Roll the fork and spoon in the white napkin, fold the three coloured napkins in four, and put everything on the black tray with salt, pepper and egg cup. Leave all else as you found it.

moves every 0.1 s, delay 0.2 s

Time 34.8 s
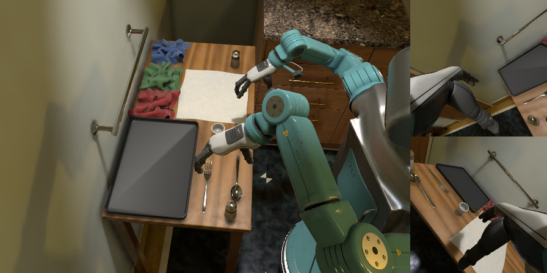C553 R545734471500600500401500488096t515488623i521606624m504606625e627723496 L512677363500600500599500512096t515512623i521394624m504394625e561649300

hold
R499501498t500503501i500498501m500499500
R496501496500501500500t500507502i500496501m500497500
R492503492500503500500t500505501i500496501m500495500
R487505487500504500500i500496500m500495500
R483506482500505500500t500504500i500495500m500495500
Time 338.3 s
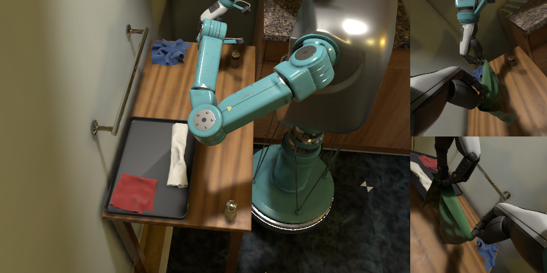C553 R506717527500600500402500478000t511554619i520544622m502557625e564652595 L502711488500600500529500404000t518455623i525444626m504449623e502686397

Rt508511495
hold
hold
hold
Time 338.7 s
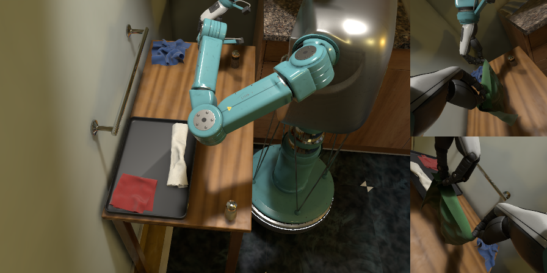C553 R506717527500600500402500479000t509553619i519543621m502558626e564652595 L502711488500600500529500404000t518455623i525444626m504449623e502686397

L500500500500502500500
L500500500500504500500
L500500499500507500500
R501499500 L500500499500510500500
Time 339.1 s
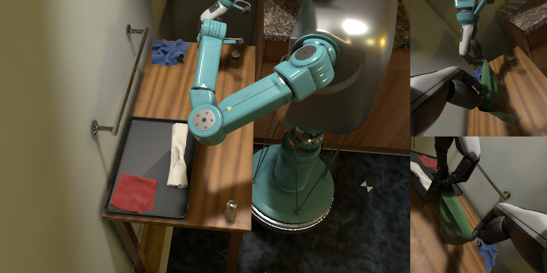C553 R506717527500600500402500479000t509553619i519543621m502558626e564652595 L502711489500600500527500404000t518455623i525444626m504449623e502685397

L500500499500512500500
R501498500 L501499500500514500500
L501499500500516500500
R501498500 L501500499500516500500
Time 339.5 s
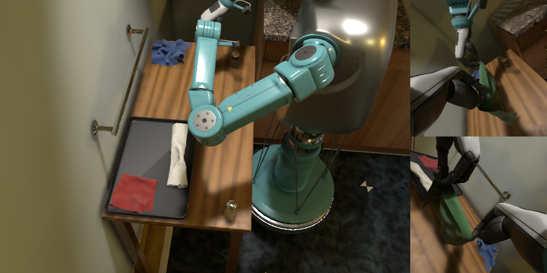C553 R506716527500600500402500479000t509553619i519543621m502558626e564652595 L502711488500600500512500401000t518455623i525444626m504449623e502685396

L501500499500515499500
R501499500 L501500499500515499500
R501499500 L500500500500516500500
L500500500500516500500
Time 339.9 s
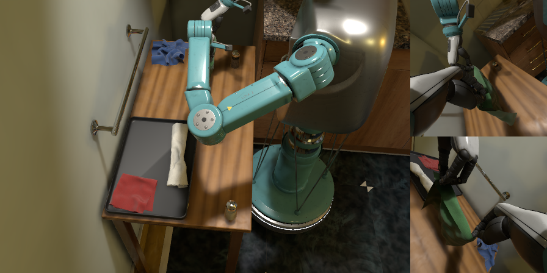C553 R506716526500600500402500479000t509553619i519543621m502558626e564651595 L503711488501600500490500401000t518455622i525444626m504449623e502684396

R501498500 L501500500500515500500
L501500499500515500500
R501498500 L501500499500516500500
L501500499500516500500
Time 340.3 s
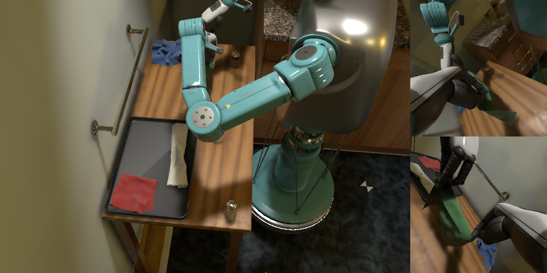C553 R507715527500600500402500479000t509553619i519543621m502558626e564651595 L503711488500600500467500405000t518455622i525444626m504449623e501684399

R501499500 L501500499500514500500
R501499500 L501500500500511500500
L500499500500508500500
L500500500499506500500
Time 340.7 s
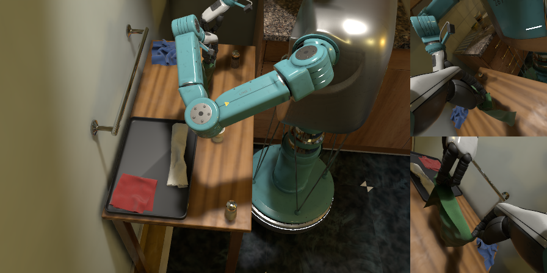C553 R507715527500600500402500479000t509553619i519543621m502558626e565651596 L503711487500600500448500415000t518455622i525444626m504449623e500685402

L500500500
hold
hold
hold
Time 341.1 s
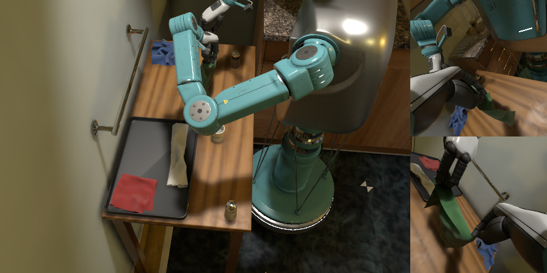C553 R507714527500600500402500479000t509553619i519543621m502558626e565651596 L503711487500600499442500419000t518455622i525444626m504449623e499684404

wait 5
R501500500 L501501500501501500500
R502500500 L502502500501503500500
R504500500499499500500 L504503499500506500500
R505500500 L506504499500509500500
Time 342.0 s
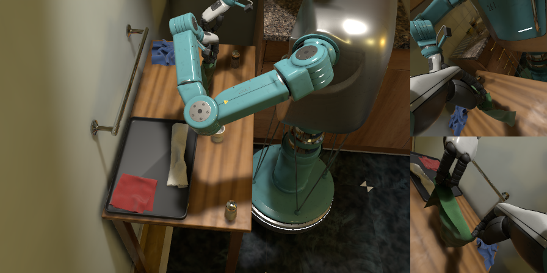C553 R508715527500600500402500479000t509553619i519543621m502558626e565651596 L504711487500600500441500419000t518455622i525444626m504449623e499685404

R507500499500498500500 L507505500500512500500
R508501499 L507506500500513500500
R508501499500498500500 L508507499500513500500
R508501500500498500500 L509507499500513500500m501505498
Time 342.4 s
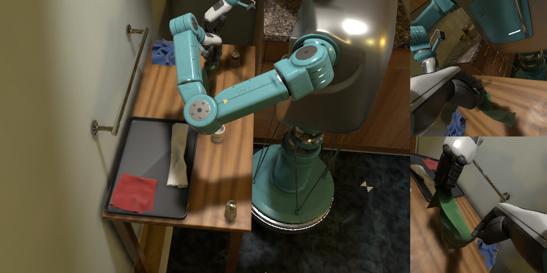C553 R510715526500600500403500476000t509553619i519543621m502558626e566651597 L506713487500600500430500428000t518455622i525444626m504449623e499686406

R508500499500498500500 L508507499500514500500
R508501499500498500500 L508507500500514500500
R508501499 L508507500500513500500
R509501500500498500500 L509507499500513500500e498500508
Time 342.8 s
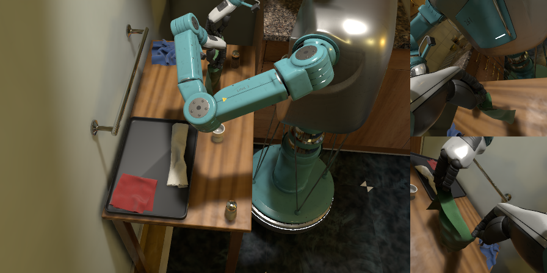C553 R513715526500600500403500474000t509553619i519543621m502558626e567651598 L509716487500600500418500443000t518455622i525444626m504449624e499687409

R508500499500498500500 L509507499500513500500
R508500499500498500500 L508507499500514500500
R508500499500498500500 L507506500500514500500
R508501500 L508506500500513500500
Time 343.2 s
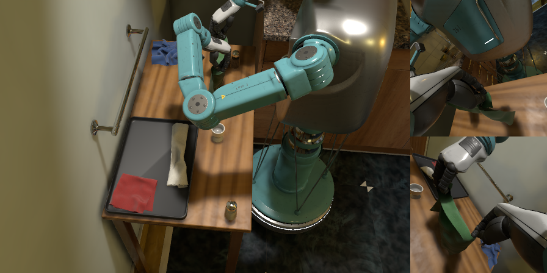C553 R517715526500600500404500471000t509553619i519543621m502558626e569652599 L513719487500600500408500460000t518455622i525444626m504449624e499688412

R507501500500499499500e503497502 L508506500500512500500
R506501499500499499500e502497502 L507505499500510500500
R505500499500499500500e502499501 L504504499500507500500
R503500499500499500500e501500501 L502503499500505500500
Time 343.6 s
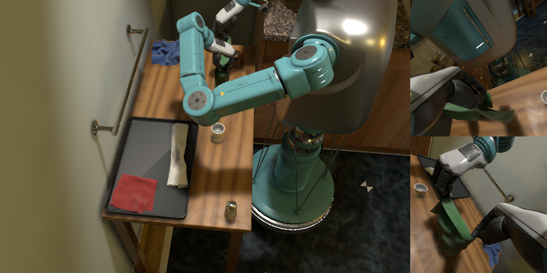C553 R520715526500600500405500469000t509553619i519542621m502558626e570652600 L516721486500600501403500478000t518455622i525444626m504449624e499689416

Re500499500 L501501500
hold
hold
hold
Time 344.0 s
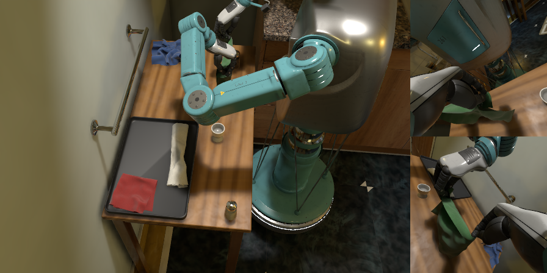C553 R521715525500600500405500468000t509553619i519542621m502558626e571652600 L517722486500600501401500484000t518455622i525444626m504449624e499690418

hold
hold
hold
hold
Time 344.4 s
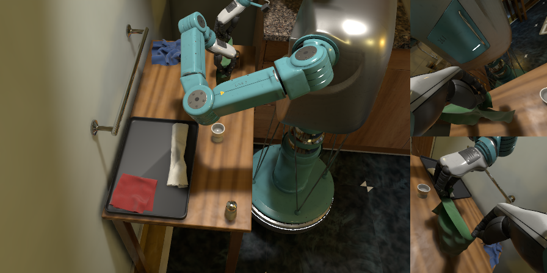C553 R521715525500600500405500468000t509553619i519542621m502558626e571651600 L517722486500600501401500483000t518455622i525444626m504449624e499690418

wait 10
R499501500 L499501500
R497503500 L497503500
R494506500 L494505499
R491508499 L491507498499500500500
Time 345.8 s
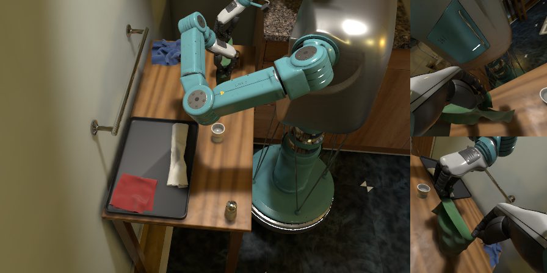C553 R521715525500600500405500468000t509553619i519542621m502558626e571652600 L517722486500600501401500483000t518455622i525444626m504449624e499690418

R489510499500500501500 L488509498
R487511499 L487511499
R486511499 L486511499500498501500
R486511499 L486511499500497501500
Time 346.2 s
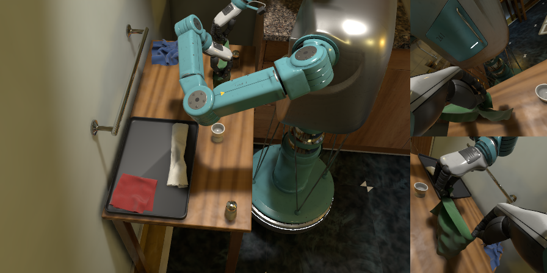C553 R517719525500600500405500468000t509553619i519542621m502558626e569654599 L513725486500600500401500483000t518455622i525444626m504449624e499690418

R486510500 L486511499500495501500
R486510501500501500500 L486511500500493500500
R485510501 L485510500500491500500
R485511501500501500500 L484510500500491501500
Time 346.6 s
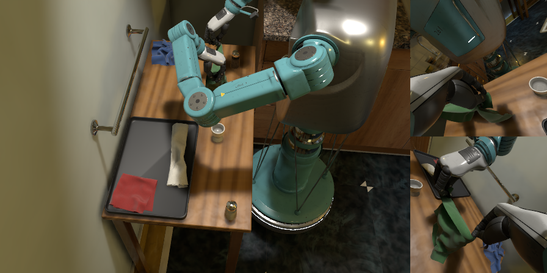C553 R511723525500600500405500468000t509553619i519542621m502558626e565657597 L508730485500600500402500479000t518455622i525444626m504449624e500691417

R485511501500501500500e492504493 L485510500500491501500
R486510501500502500500e492503493 L486510500500491500500
R486509501e493504494 L486510500500490500500
R486510501500501501500e494506495 L486510501500489500500
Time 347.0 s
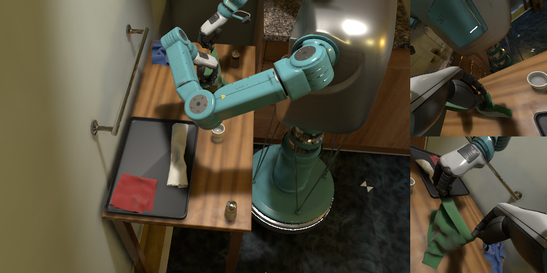C553 R505728525500600500405500470000t509553619i519542621m502558626e562659595 L501734485499600500406499467000t518455622i525444626m504449624e500692415

R486510501500501501500 L486509501500487500500
R487509501 L486509501500485501500
R487509502500501500500 L487509501500485501500
R487510502 L487509501501485500500
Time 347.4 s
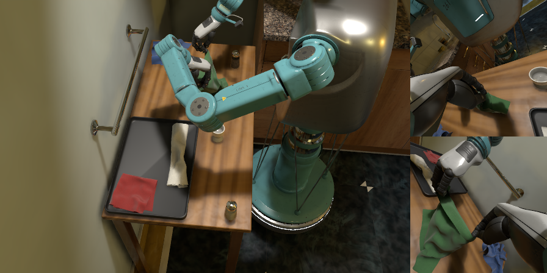C553 R499732525500600500404500472000t509553619i519542621m502558626e559661592 L496738486500600499412500452000t518455622i525444626m504449624e501693414

R487510502500501500500 L487509502501484500500
R487509502 L487509502500484500500
R487509502500502500500 L487509502500484501500
R488509502 L487509501500484501500
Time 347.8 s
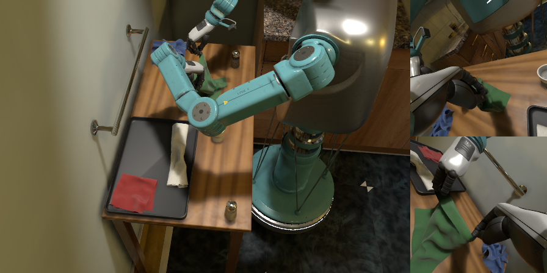C553 R494736526500600500404500473000t509553619i519542621m502558626e557663590 L490742486500600500425500433000t518455622i525444626m504449624e502695411

R488508501 L489508501500484500500e502501492
R489508501500501501500 L490508502500484500500
R490508502 L490507502501485500500
R491508502500502500500 L490507502501485501500
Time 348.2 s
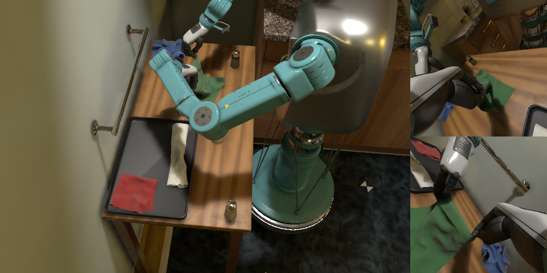C553 R489739527500600500403500475000t509553619i519542621m502558626e555666587 L485746487500600499443499418000t518455622i525444626m504449624e503696409

R491508502 L490507501500484501500
R491508502500501500500 L491507501500484500500
R492507502500501501500 L492506502500486500500
R493506501 L493506502500488500500
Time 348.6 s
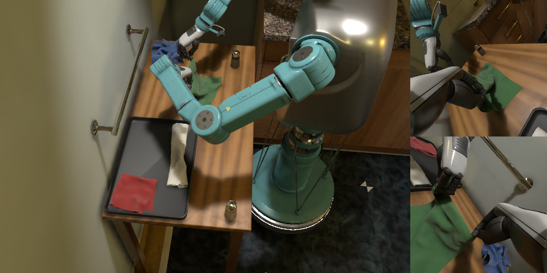C553 R485743528500600500403500477000t509553619i519542621m502558626e553668585 L481749488499600499463499407000t518455622i525444626m504449624e505698406

R495504501500501500500e497499496 L495505501500491501500
R496502501 L497503500501495501500
L498501500501498500500
L500500500500499500500i495517492
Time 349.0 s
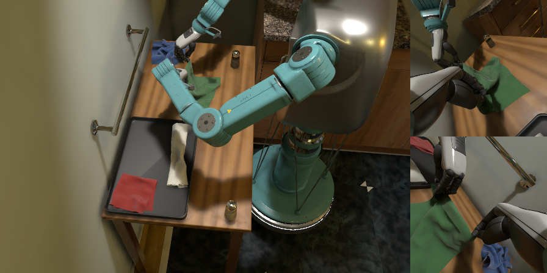C553 R482745528500600500402500478000t509553619i519542621m502558626e552669583 L478751489500600499480499402000t518455622i525444626m504448624e506699405

hold
hold
Li497518492
hold
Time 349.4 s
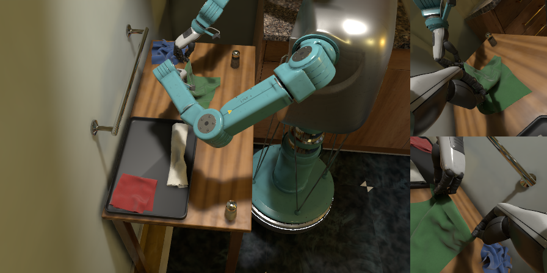C553 R481746528500600500402500478000t509553619i519542621m502558626e552669583 L477751489499600500482500402000t516454622i523444626m504448624e506699404

hold
hold
hold
Lt501481491
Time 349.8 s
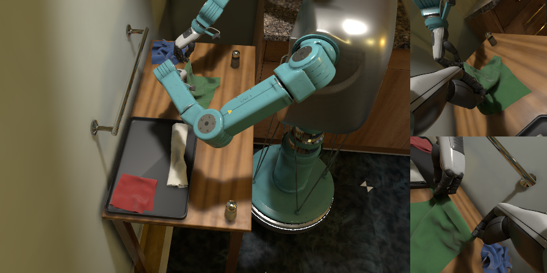C553 R481746528500600500402500478000t509553619i519542621m502558626e552669583 L477751489499600500482499402000t517454622i524444626m504448624e506699404

hold
hold
hold
hold
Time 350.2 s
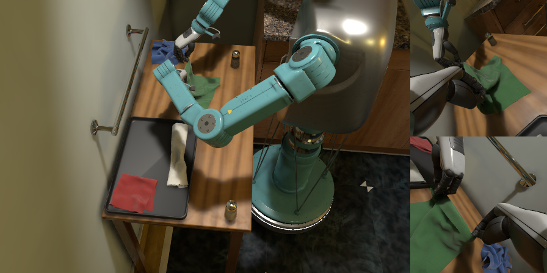C553 R481746528500600500402500478000t509553619i519542621m502558626e552669583 L478751489500600500482500402000t517454622i524444626m504447624e506699404

hold
hold
hold
hold
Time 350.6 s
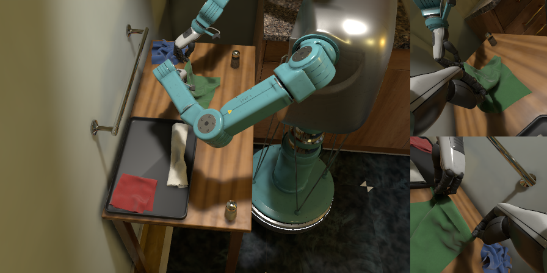C553 R481746528500600500402500478000t509553619i519542621m502558626e552669583 L477751489499600500482500402000t516454622i524444626m504447625e506699404

hold
hold
hold
hold
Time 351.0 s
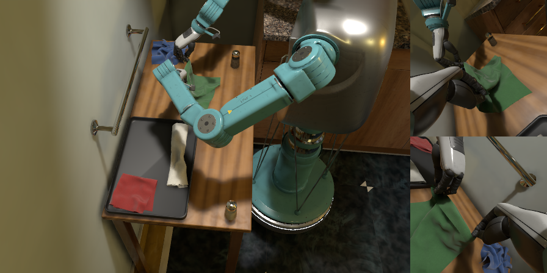C553 R481746528500600500402500478000t509553619i519542621m502558626e552669583 L477751488499600500482500402000t516454622i524445626m504446625e506699404

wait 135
R498501500
R497501500 L499500500500499500500
R494501500 L499501500500498499500
R491500501 L499501501500497499500
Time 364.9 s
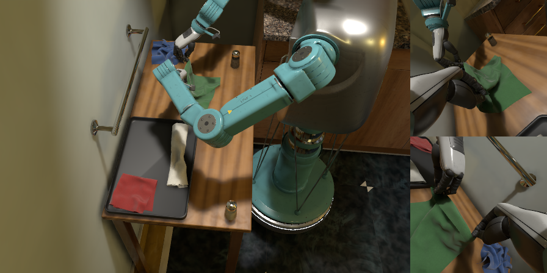C553 R481746529500600500402500478000t509553619i519542621m502558626e551669583 L477751488499600500482500402000t516454622i524445626m504446625e506699404

R489500502 L500501501500497500500
R487501502 L499501501500496500500
R487501501 L499501500500496500500
R487501501 L499501500500496500500
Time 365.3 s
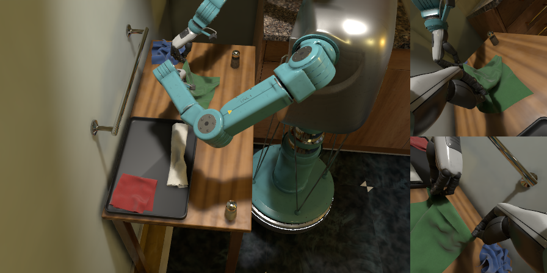C553 R478746529500600500402500478000t509553619i519542621m502558626e550669581 L477752489500600500486500401000t516454622i524445626m504446625e506699404

R488501502 L499501501500496500500
R490501502 L500501501500497499500
R492501501 L499500501500498500500
R495500501
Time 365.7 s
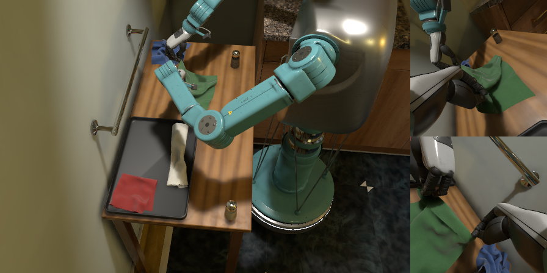C553 R472746529500600500402500478000t509553619i519542621m502558626e548670578 L477752489500600500492500400000t516454622i524445626m504446625e507700404

R498500500 L500500500500499500500
hold
hold
hold
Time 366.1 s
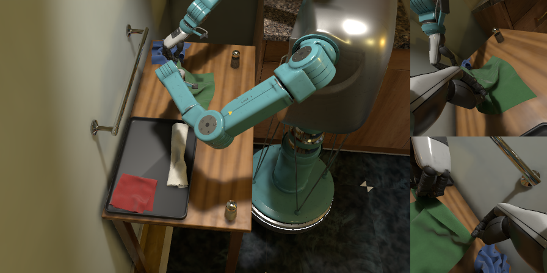C553 R470747530500600500402500478000t509553619i519542621m502558626e547670576 L476752489500600500494500400000t515454622i523445625m504446625e507700404

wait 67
R502500500 L501500500
R504501501500501500500 L503501501
R508502502 L505502501501499500500
R512503502500502499500 L508502502
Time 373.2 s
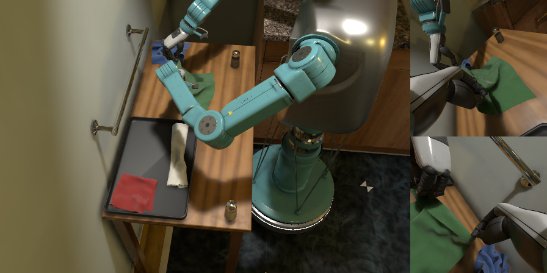C553 R470747530500600500402500478000t509553619i519542621m502558626e547670577 L477752489501600500494500400000t515454622i523445625m504446625e507700404

R515503503e506498509 L510502502501498500500
R517504502500502500500e507499510 L511503502
R517504503500502500500 L512504502501498500500
R518505503500502500500 L512504503501498500500
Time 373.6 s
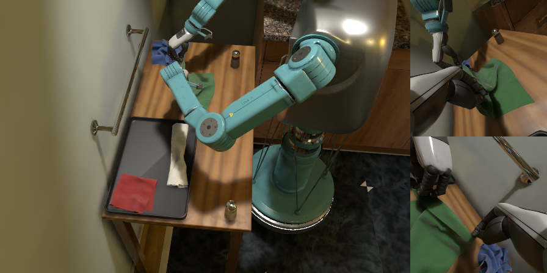C553 R476748531500600500402500480000t509553619i519542621m502558626e549670579 L480753490501600501496501400000t515454622i523445625m504446625e508701402

R517506503 L511505503501498500500
R517507503500501499500 L511506503
R515508504 L510506503
R515509504 L510506504
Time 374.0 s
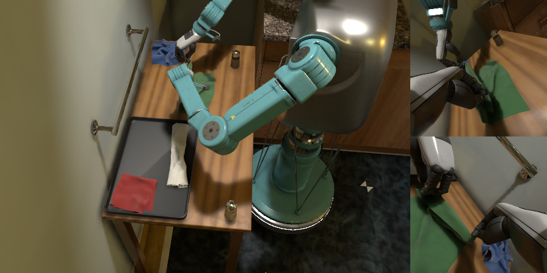C553 R483750532500600500401500483000t509553619i519542621m502558626e553672584 L485755491500600502499502400000t515454622i523445625m504446625e510703401

R515510504 L510508504
R515510503 L510508503
R514510503 L510508503
R514511503 L510508503
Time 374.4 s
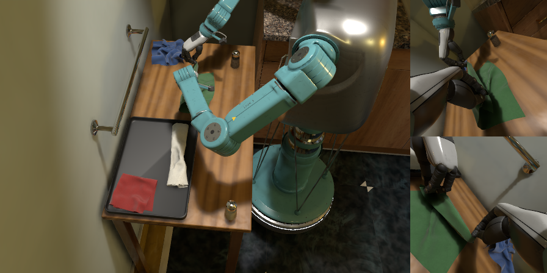C553 R489754534500600500401500483000t509553619i519542621m502558626e557674587 L489758493500600502499502400000t515454622i523445625m504446625e511704401

R514512504 L510508503
R514513503 L509508503
R513513503e507507504 L508509503
R512513502e506507503 L508510503e502503501
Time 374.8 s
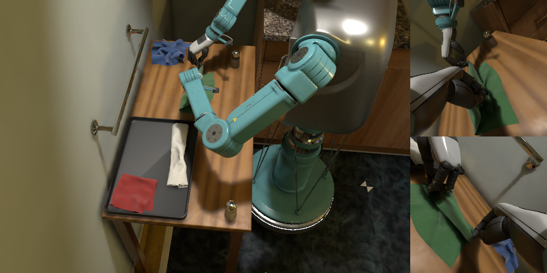C553 R495759535501600500401501483000t509553619i519542621m502558626e560678590 L493761494500600502499502400000t515454622i523445625m504446625e513707401

R511514502e507508503 L508510502e502502501
R511514502e507509502 L507510502
R510513502e506508502 L506510502
R508512502e505508501 L505510501
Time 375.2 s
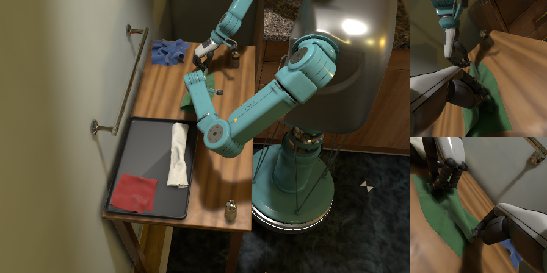C553 R500764536501600500401501483000t509553619i519542621m502558626e563681591 L497765495500600502499502400000t515454622i523445625m504446625e514708402

R505509501e503506500 L503507501
R502505500e502503500 L502504501
R501503500e501502500 L501502500
Re500501500 L500501500
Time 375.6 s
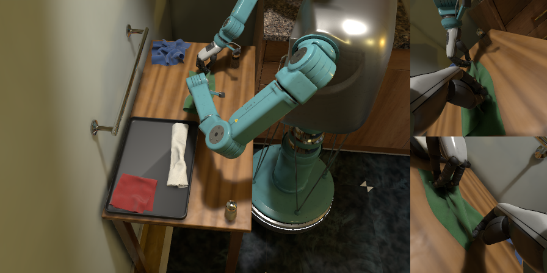C553 R503768537501600500401501483000t509553619i519542621m502558626e565684592 L498769496500600502499502400000t515454622i523445625m504446625e515710402

hold
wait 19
L500501500
L500504500
L500507500
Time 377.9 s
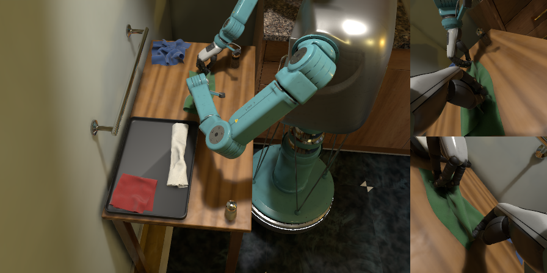C553 R503769536501600500401501483000t509553619i519542621m502558626e565685592 L499769496500600502499502400000t515454622i523445625m504446625e515710403

L500506500
L500503500
hold
Lt503481491i496516493
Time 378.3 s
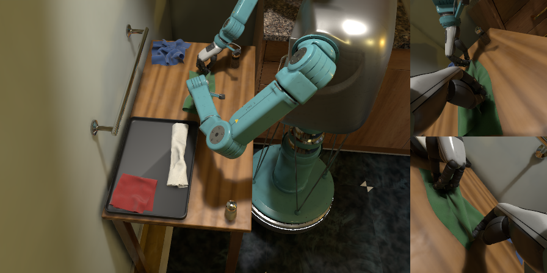C553 R503769537501600500401501483000t509553619i519542621m502558626e565685592 L499771496500600502498502400000t515454622i523445625m504446625e516711403

L500500497t502489495i497510495m500504497
L500499494t501501500i498503498m500500499
L498499494t501514502i500493500m500492500
L500500496t501511502i500497500m500497500
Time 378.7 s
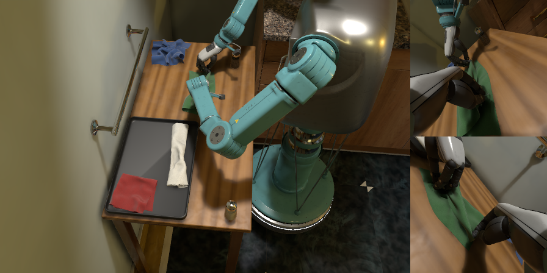C553 R503769537501600500401501483000t509553619i519542621m502558626e565685592 L499771495501600502498502400000t514455622i521445625m504445625e516711403

L500500497t501515502i500492501m500492501
L500500498t500505500i500497500m500498500
L500500498t500508500i500493500m500493500
L500500498t500501500i500498500m500498500
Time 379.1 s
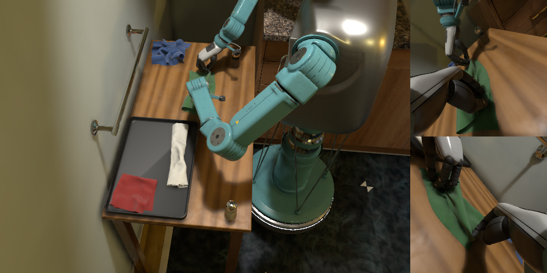C553 R503769537501600500401501483000t509553619i519542621m502558626e565685592 L499771493500600502499502400015t515468624i521439626m504438625e516710401

L500500497t500506500i500494500m500493500
Lt500502500i500498500m500497500
L500500498t500506500i500494500m500494500
L500500497t500502500i500498500m500498500
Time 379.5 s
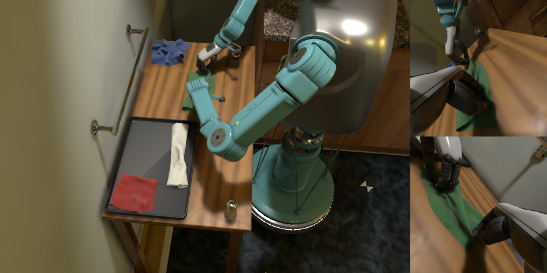C553 R503769537501600500401501483000t509553619i519542621m502558626e565685592 L499771492500600502499502400025t515473624i521433625m504433625e516710400

L500500497t500506500i500494500m500495500
L500500497t500503500i500498500m500498500
L500500497t500506500i500494500m500494500
L500500497t500502500i500498500m500498500
